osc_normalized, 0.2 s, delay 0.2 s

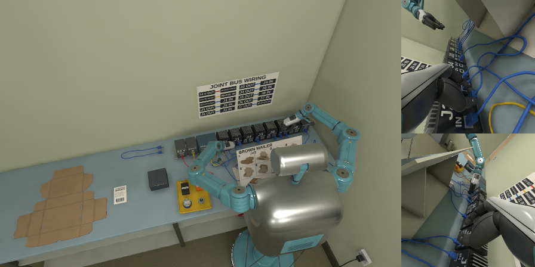R 557 -236 181, 3 3 -100, 11 99 4, 14, tips 15 26 124, 15 67 125, 6 43 75. L 583 146 49, 39 -7 -92, -16 98 -14, 2, tips 13 -34 124, 19 -59 126, 7 -45 63. Base. Camera -405 448 1492, 63 -7 -78, -18 -98 -5

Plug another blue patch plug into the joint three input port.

[0.000, 0.000, 0.000, 0.000, 0.000, 0.000, 0.72, 0.000, 0.000, 0.000, 0.000, 0.000, 0.000, 0.000, 0.000, 0.000, 0.020, -0.005, 0.000, 0.000, 0.000, 0.000, 1.00, 0.000, 0.000, 0.000, 0.000, 0.000, 0.000, 0.000, 0.000, 0.000, 0.000, 0.000, 0.000]
